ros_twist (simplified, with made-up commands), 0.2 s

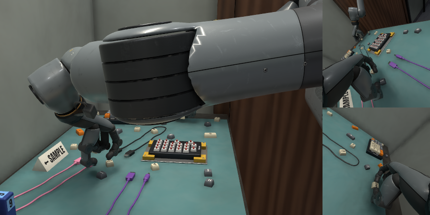R 474 -414 15, -1 1 -100, 99 -17 -1, 5, tips 17 30 107, 25 58 109, 6 44 69, -13 40 62. L 565 44 36, 0 1 -100, 25 97 1, 15, tips 17 -24 108, 26 -68 109, 6 -44 75, -13 -40 67. Camera 243 672 348, 26 -93 -26, -96 -27 0

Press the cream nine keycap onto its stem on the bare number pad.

right_twist: {linear: {x: 0.001, y: 0.000, z: 0.046}, angular: {x: 0.00, y: 0.00, z: 0.00}}
right_gripper: {position: 0.000}
right_thumb: {thumb_x: 0.000, thumb_y: 0.000, thumb_z: 0.000}
right_index: {index_x: 0.000, index_y: 0.000, index_z: 0.000}
right_middle: {middle_x: 0.000, middle_y: 0.000, middle_z: -0.013}
right_ring: {ring_x: 0.000, ring_y: 0.005, ring_z: -0.008}
left_twist: {linear: {x: 0.000, y: 0.000, z: 0.000}, angular: {x: 0.00, y: 0.00, z: 0.00}}
left_gripper: {position: 0.015}
left_thumb: {thumb_x: 0.000, thumb_y: 0.000, thumb_z: 0.000}
left_index: {index_x: 0.000, index_y: 0.000, index_z: 0.000}
left_middle: {middle_x: 0.000, middle_y: 0.000, middle_z: 0.000}
left_ring: {ring_x: 0.000, ring_y: 0.000, ring_z: 0.000}
